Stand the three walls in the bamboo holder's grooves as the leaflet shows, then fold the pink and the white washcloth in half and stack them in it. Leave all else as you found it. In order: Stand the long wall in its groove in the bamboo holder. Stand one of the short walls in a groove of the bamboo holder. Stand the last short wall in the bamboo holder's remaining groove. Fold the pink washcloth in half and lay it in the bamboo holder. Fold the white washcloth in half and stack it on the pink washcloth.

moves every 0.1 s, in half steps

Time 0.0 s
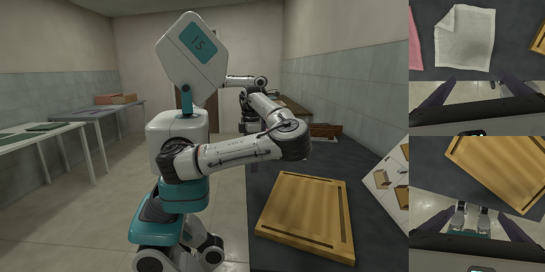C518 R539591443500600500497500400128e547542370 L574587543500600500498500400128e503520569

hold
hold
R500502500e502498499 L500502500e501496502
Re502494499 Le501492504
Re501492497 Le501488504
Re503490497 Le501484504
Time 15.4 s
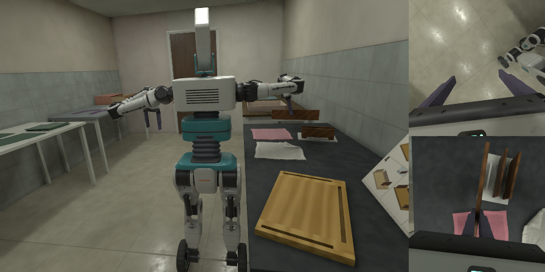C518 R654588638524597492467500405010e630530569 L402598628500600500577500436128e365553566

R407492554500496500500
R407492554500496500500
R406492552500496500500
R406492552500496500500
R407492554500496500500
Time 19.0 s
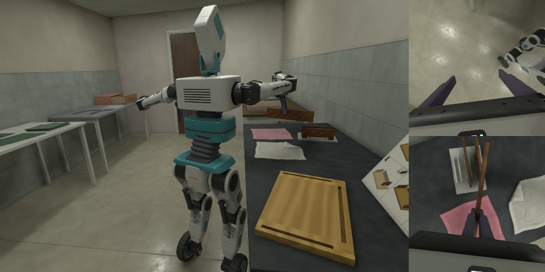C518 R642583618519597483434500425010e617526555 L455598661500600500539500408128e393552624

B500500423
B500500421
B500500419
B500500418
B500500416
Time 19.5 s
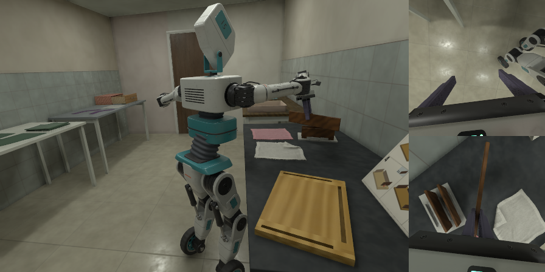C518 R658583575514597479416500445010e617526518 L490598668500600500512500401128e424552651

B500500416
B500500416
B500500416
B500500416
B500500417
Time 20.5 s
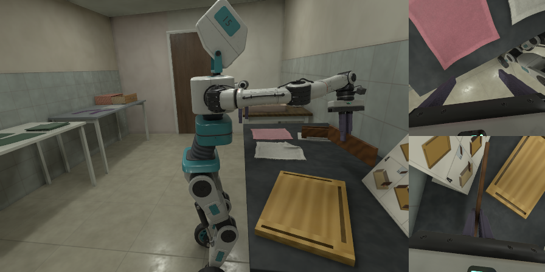C518 R648583467498597475400500508010e583526451 L573598645500600500448500414128e506551672

B500500431
B500500434
B500500438
B500500442
B500500447
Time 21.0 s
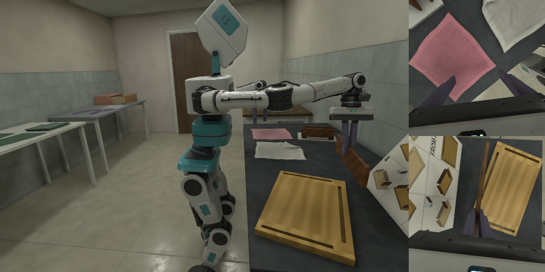C518 R626583433492597476405500533010e559526432 L597598623500600500429500430128e539552666

B500500452
R501498502 B500500457
R501498502498500501500 B500500462
B500500467
L499500503 B500500472
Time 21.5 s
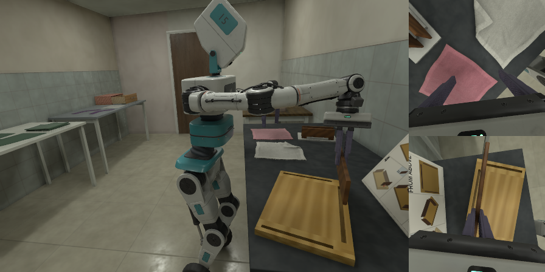C518 R608583413488597477412500547010e542526424 L609598606500600500419500442128e559552657

B500500478
R503500501 B500500484
B500500489
hold
hold
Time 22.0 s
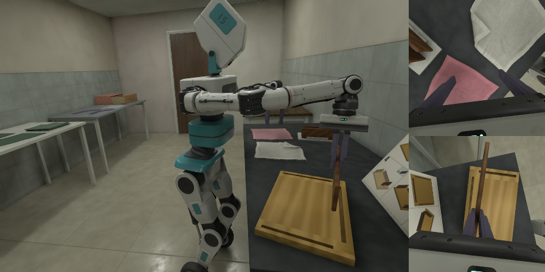C518 R601583407486597478415500552010e536526422 L613598599500600500416500447128e565552654

hold
hold
R500498500
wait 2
R507502502
R518506504500498500500
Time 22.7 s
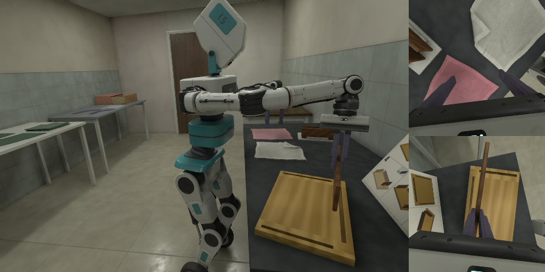C518 R602583408487597478415500552010e536526423 L613598600500600500416500446128e565552654

R528510507500496500500
R534514506
R534522506499498498500
R530532506501496497500
R518548502
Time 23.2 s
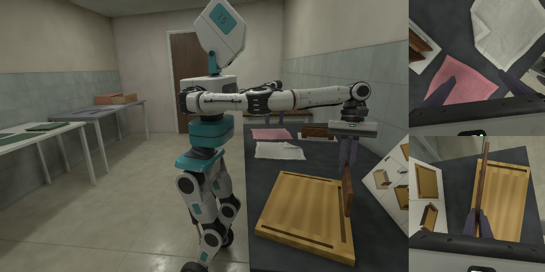C518 R611590409488597479413500549010e544528431 L613598600500600500416500446128e565552654

R504564500502500499500
R499566498502500499500
R499560498501500497500
R500546500
R500532500500500500500
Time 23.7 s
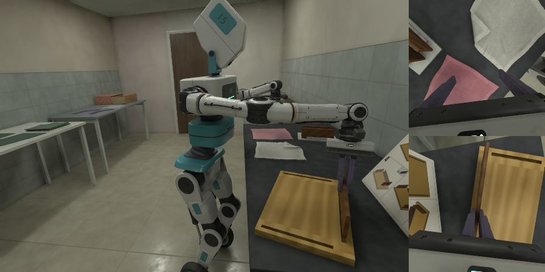C518 R611606409489597480413500549010e544536431 L613598600500600500416500446128e565552654

R500522500
R500514500
R499508498
R497504497
R497502497
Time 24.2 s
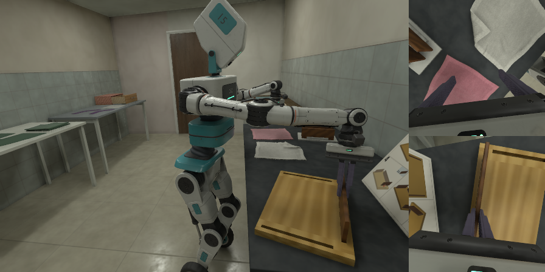C518 R611609409489597480413500549010e544538432 L613598600500600500416500446128e565552654

R499502496
R499504498498500501500
R501508502496500501500
R501510504497500503500
R501512502497500503500
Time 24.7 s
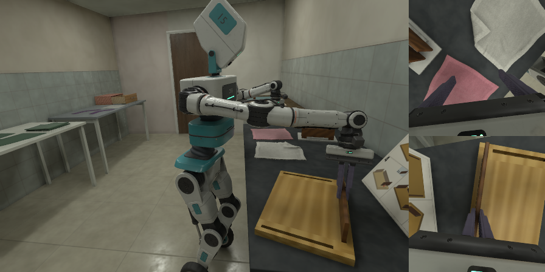C518 R611611409487597478413500549010e545539433 L613598600500600500416500446128e565552654

R501510502
R501508502
hold
R500504500
hold
hold
R500500500
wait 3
R500500500500500500526
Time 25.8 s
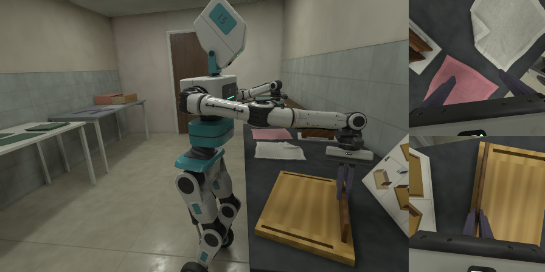C518 R611612409487597477413500549010e545540435 L613598600500600500416500446128e565552654

hold
hold
hold
hold
hold
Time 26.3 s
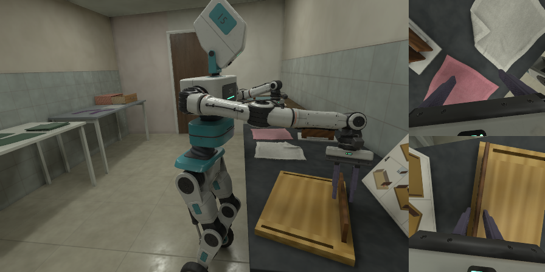C518 R611612409487597477413500549036e545540435 L613598600500600500416500446128e565552654

hold
hold
hold
hold
hold
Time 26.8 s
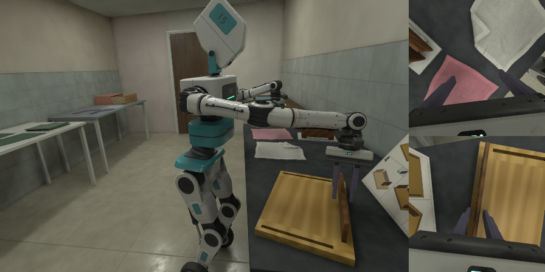C518 R611612409487597477413500549036e545540435 L613598600500600500416500446128e565552654

hold
hold
hold
hold
hold
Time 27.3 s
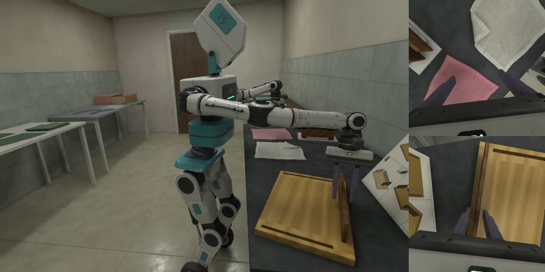C518 R611612409487597477413500549036e545540435 L613598600500600500416500446128e565552654

hold
R500494500 L500500500500500500460
R500486500 L500500500500500500460
R500472500 L500500500500500500460
R498456501 L503500501500500500460e500488504
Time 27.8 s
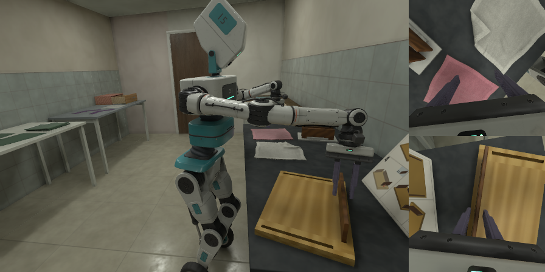C518 R611609409487597477413500549036e545538434 L613598600500600500416500446105e565552654

R493444498502496499500 L511498502499498498460e505478502
R484442497504492499500 L526496501497494499460e510474503
R475446496504488499500 L542494499497490497460e519464499
R466456494506484498500 L560494501496486495480
R452470492508478497500 L582492502493482494500
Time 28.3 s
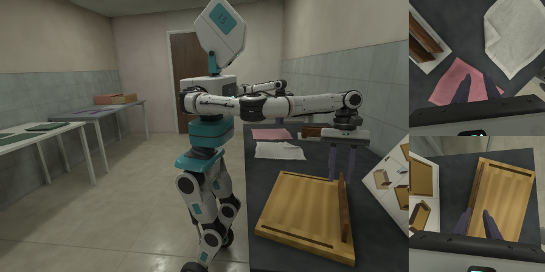C518 R604594408492597479408500539036e537532423 L624597600502600497421500439036e569543654

R443482491509474497500 L594490501492478495500
R440488493510472498500 L602488505493476494500
R437490491512472498500 L607488507493474492500
R435492492513470500500 L611488506492474490500
R435492492511470500500 L610488504492476490500
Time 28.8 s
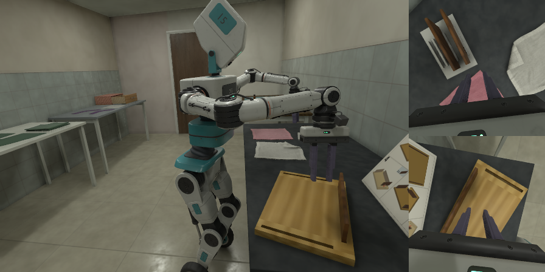C518 R587591405499599487401501512036e515532407 L653594601509599492437499422036e581516646

R435492492511470500500 L610488502494476489500
R435490492511470502500 L610490502494476489500
R437490491511472502500 L606490503494476489500
R442492492511474502500 L600490506496476489500
R449494493510478503500 L587492504497480491500
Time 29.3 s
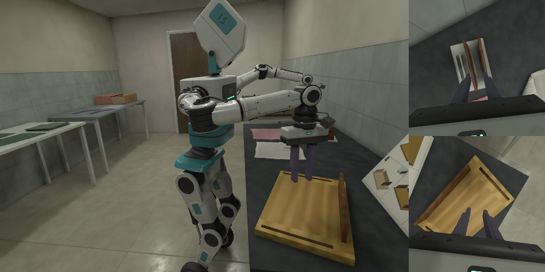C518 R570588403501600497401500486036e496532401 L681590602520598490456500410036e595509629

R458494496507482502500 L569494502497486492500
R471496496504488500500 L548498503498490494500
R482498498503492501500 L531498503499492496500
R491498499
L504500500
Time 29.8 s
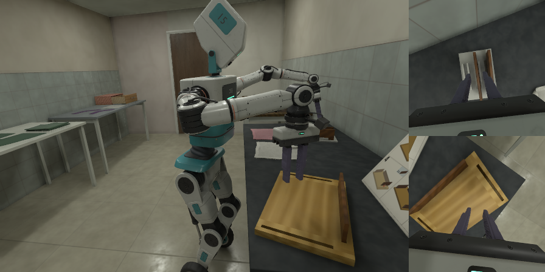C518 R564587403500600500403500477036e489532400 L691590603523597490462500407036e602512620

hold
hold
L500512500
L498524501
L497540499
L497552499
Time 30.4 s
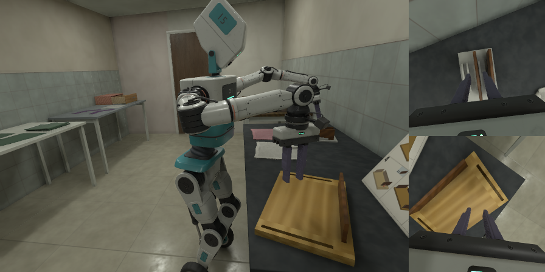C518 R564587403500600500403500477036e490532400 L690595603523597490462500407036e602513620

L499562498e506518493
L499564498e511504477
L498556501e516492462
L500542500e517486453
L500528500499500498500e515484454
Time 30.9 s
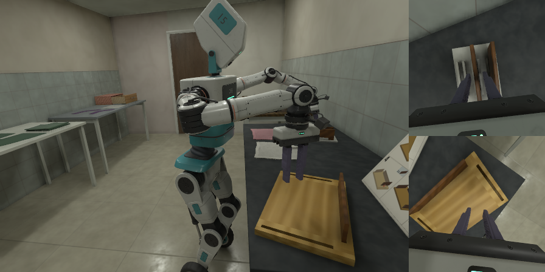C518 R564587403500600500403500477036e490532400 L690609603523597490462500407036e606514613

L501518502e510490464
Le503494480
hold
hold
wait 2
L498500501500500500464
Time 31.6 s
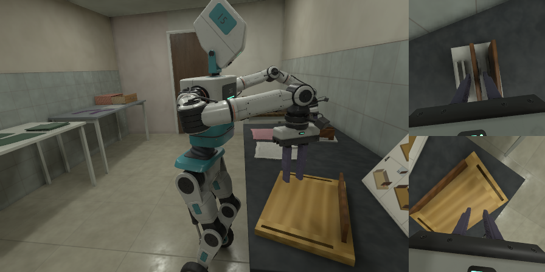C518 R564587403500600500403500477036e490532400 L690612603524597490462500407036e607513608

hold
L500500500
hold
hold
hold
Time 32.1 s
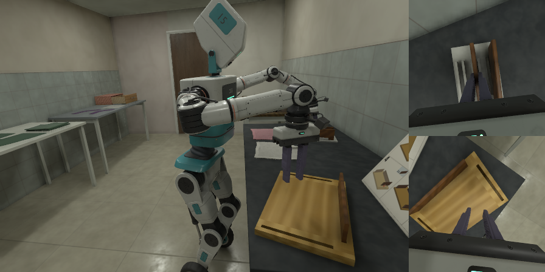C518 R564587403500600500403500477036e490532400 L690612603524597490462500407010e607513608

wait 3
L502496499
L502490499
L500476500e496492512
L498464501e491488522
L498448501e486480525
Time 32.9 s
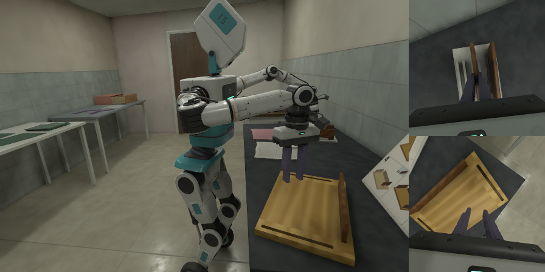C518 R564587403500600500403500477036e490532400 L690608603524597490462500407010e606511610

L494438502e482472526
L483436506501500502500e475470535
L468440512e466468547
L451452518501500502500e455466557
L434466524
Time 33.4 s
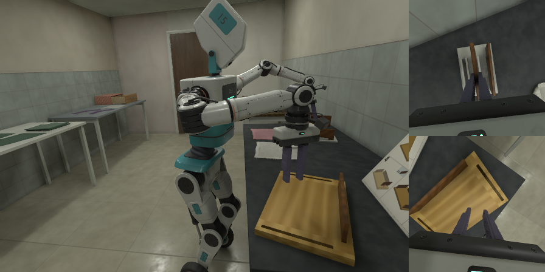C518 R564587403500600500403500477036e490532400 L684592606524597491462500407010e597502622

L417480529501500504500
L404492534e431466560
L400498535503500503500
L397500534504500505500
L395500535e426468536
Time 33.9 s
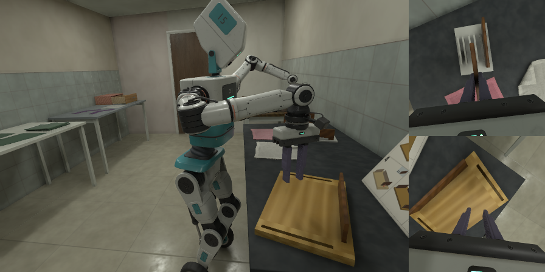C518 R564587403500600500403500477036e490532400 L658589614522597492462501407010e577493638

L395498535502498506500e423460522
L395498535504498505500e424458513
L395498535504500505500e424460507
L395498533502500506500e422462501
L394498531502500506500e422466497
